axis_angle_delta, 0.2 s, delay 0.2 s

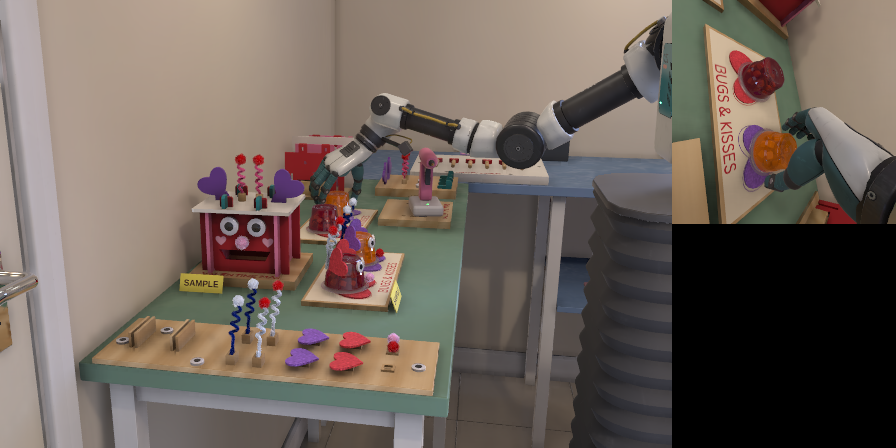R 673 -380 49, 24 -25 -94, 72 70 0, 78, tips 15 0 125, 21 93 126, 4 93 126, -12 93 121, -28 94 107. Base. Camera 354 1205 434, 19 -94 -27, -98 -20 0

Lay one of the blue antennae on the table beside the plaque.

position: 0.0 -0.1 3.6; gripper: 7.8; thumb: 0.0 0.0 0.0; index: 0.0 0.1 0.0; middle: 0.0 0.1 0.0; ring: 0.0 0.0 0.0; little: 0.0 0.0 0.0
base: 0.0 0.0 0.0
